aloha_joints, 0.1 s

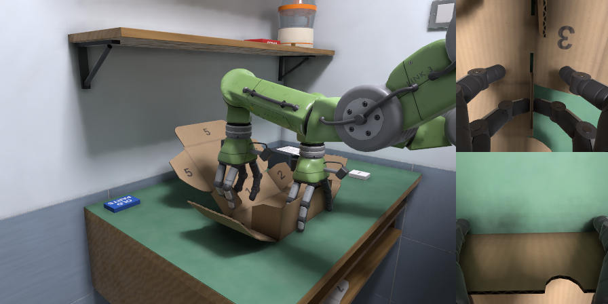R joints -25 7 21 70 138 125 72, 467 -12 15, -4 0 -100, 0 100 0, 126, tips 19 -74 147, 18 74 147, -18 75 146, -18 -76 146. L joints -8 25 14 61 137 124 55, 589 125 66, 1 0 -100, 0 100 0, 56, tips 19 36 146, 18 -36 146, -18 -7 139, -18 7 139. Torso joints 721. Base. Camera 135 671 366, 64 -72 -26, -75 -67 1
[-0.142, 0.439, 0.247, 1.064, 2.385, 2.163, 0.954, 0.44, 0.019, 0.036, 0.146, 0.018, -0.036, 0.146, -0.018, -0.007, 0.139, -0.018, 0.007, 0.139, -0.435, 0.126, 0.361, 1.223, 2.400, 2.173, 1.249, 1.00, 0.019, -0.074, 0.147, 0.018, 0.074, 0.147, -0.018, 0.075, 0.146, -0.018, -0.076, 0.146, 0.721, 0.000, 0.000, 0.000]

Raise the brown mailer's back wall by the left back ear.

[-0.147, 0.359, 0.271, 1.126, 2.369, 2.194, 0.942, 0.43, 0.019, 0.035, 0.146, 0.018, -0.035, 0.146, -0.018, 0.004, 0.133, -0.018, -0.003, 0.133, -0.427, 0.153, 0.336, 1.183, 2.418, 2.156, 1.250, 1.00, 0.019, -0.074, 0.146, 0.018, 0.074, 0.146, -0.018, 0.063, 0.150, -0.018, -0.057, 0.152, 0.720, 0.000, 0.000, 0.000]
